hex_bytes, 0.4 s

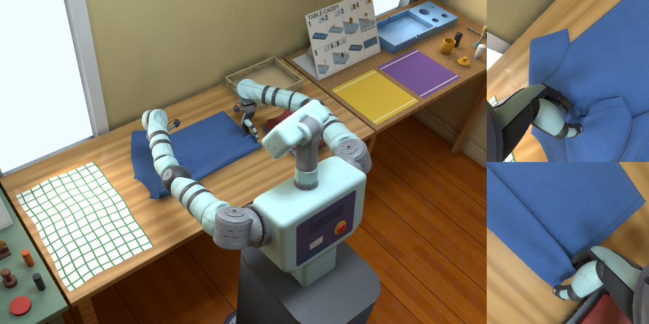R 125 1457 1487, 49 58 -65, -35 82 46, 30, tips 13 18 104, 18 61 105, 3 62 105. L -215 1456 1344, 43 82 -38, 62 -57 -54, 30, tips 13 -18 104, 17 -60 105, 3 -61 105. Base. Camera 1491, 4 73 68, 100 -6 0

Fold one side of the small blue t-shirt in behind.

8098867196F58027F89DA8008008008008008008008008008007F877D89E7ED8159F5800800800800800800800800800800800800
